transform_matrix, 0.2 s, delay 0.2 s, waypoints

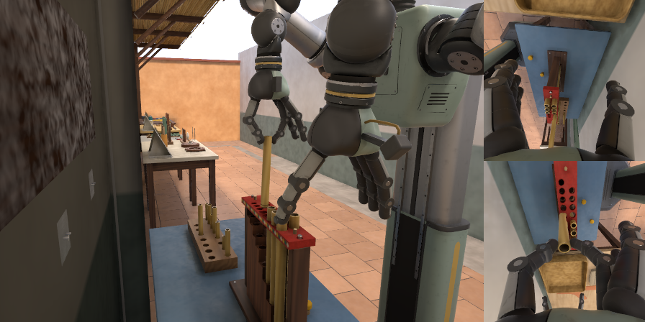R 446 49 479, -1 1 -100, -100 0 1, 15, tips 0 -18 145, 23 83 143, 0 15 146, -23 82 143. L 476 356 415, -1 -17 -99, 100 -1 -1, 126, tips 0 76 145, 23 -74 147, 0 -74 147, -23 -74 147. Base. Camera 728 721 567, -30 -93 -20, -95 31 0
right matrix: -0.004 -1.000 -0.006 0.446 -1.000 0.004 0.007 0.049 -0.007 0.006 -1.000 0.479; gripper: 0.015; thumb: 0.000 -0.018 0.145; index: 0.023 0.083 0.143; middle: 0.000 0.015 0.146; ring: -0.023 0.082 0.143
left matrix: 0.005 1.000 -0.013 0.476 0.986 -0.007 -0.168 0.356 -0.168 -0.012 -0.986 0.415; gripper: 0.126; thumb: 0.000 0.076 0.145; index: 0.023 -0.074 0.147; middle: 0.000 -0.074 0.147; ring: -0.023 -0.074 0.147
base: 0.000 0.000 0.000

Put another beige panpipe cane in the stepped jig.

right matrix: 0.002 -1.000 -0.006 0.446 -1.000 -0.002 0.012 0.055 -0.012 0.006 -1.000 0.470; gripper: 0.000; thumb: 0.000 -0.012 0.143; middle: 0.000 0.006 0.143
left matrix: 0.005 1.000 -0.013 0.476 0.986 -0.007 -0.167 0.355 -0.167 -0.012 -0.986 0.416
